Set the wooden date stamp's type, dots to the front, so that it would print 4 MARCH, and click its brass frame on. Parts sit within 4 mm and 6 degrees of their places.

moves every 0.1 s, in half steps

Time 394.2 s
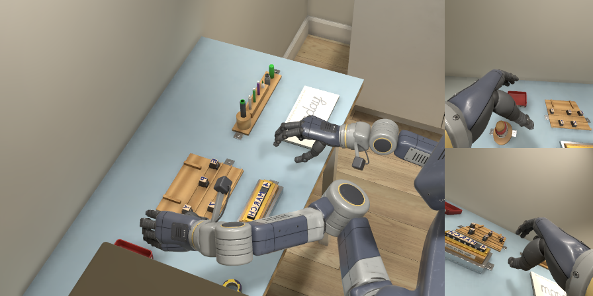C550 R521857545430571505433432530057t515511624i524583625m506583626r490540566l479539560e646863518 L459813466494577564599513493096t515512623i521394624m504394625r487393622l472396602e543813468

hold
hold
hold
hold
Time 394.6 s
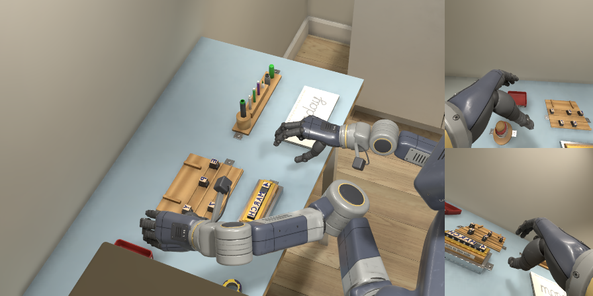C550 R521858546430571505433432530057t515511624i524583625m506583626r490540566l479539560e647863518 L459813466494577564599513493096t515512623i521394624m504394625r487393622l472396602e543813468

hold
hold
hold
hold
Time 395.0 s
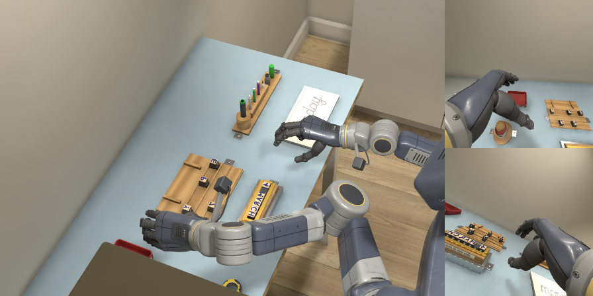C550 R521858545430571505433432530057t515511624i524583625m506583626r490540566l479539560e647863518 L459813466494577564599513493096t515512623i521394624m504394625r487393622l472396602e543813468

done
